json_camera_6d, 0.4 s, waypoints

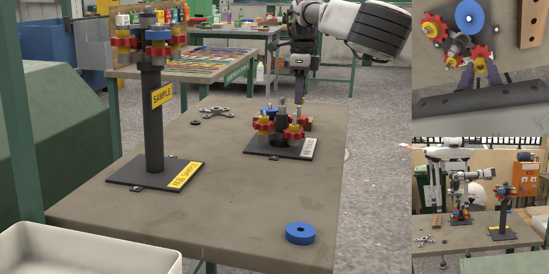R 253 -107 1169, 1 95 33, 32 -31 89, 26. Base. Camera 1265, 0 -94 -33
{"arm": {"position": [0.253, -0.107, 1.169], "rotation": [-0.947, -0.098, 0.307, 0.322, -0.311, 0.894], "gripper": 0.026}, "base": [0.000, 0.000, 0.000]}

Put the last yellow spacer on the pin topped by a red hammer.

{"arm": {"position": [0.253, -0.096, 1.173], "rotation": [-0.946, -0.098, 0.307, 0.323, -0.311, 0.894], "gripper": 0.014}, "base": [0.000, 0.000, 0.000]}
